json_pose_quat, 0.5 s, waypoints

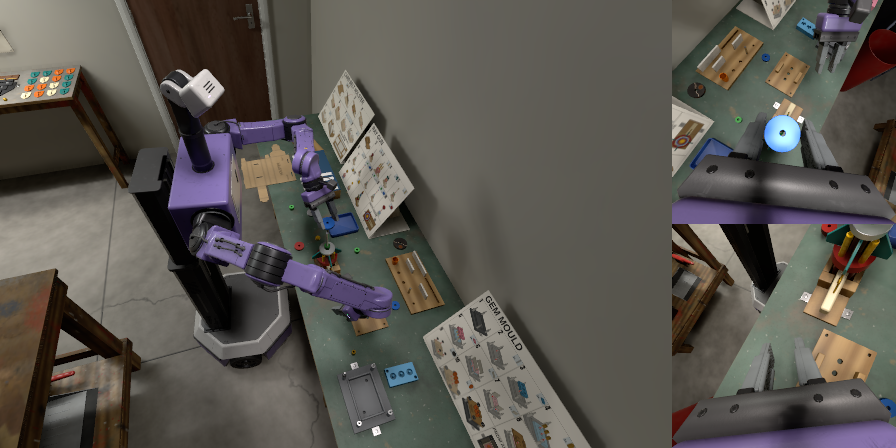R 433 -393 125, -39 40 -83, 72 70 0, 31. L 427 -155 272, 28 -51 -81, -87 -49 0, 48. Base. Camera 296 -880 1171, 13 61 -78, 99 -16 4
{"right": {"position": [0.433, -0.393, 0.125], "rotation": [0.272, -0.371, -0.880, -0.115], "gripper": 0.031}, "left": {"position": [0.427, -0.155, 0.272], "rotation": [0.154, 0.822, -0.482, 0.263], "gripper": 0.048}, "base": [0.000, 0.000, 0.000]}

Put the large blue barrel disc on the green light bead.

{"right": {"position": [0.434, -0.393, 0.124]}, "left": {"position": [0.428, -0.161, 0.272], "rotation": [0.156, 0.822, -0.479, 0.266], "gripper": 0.038}}
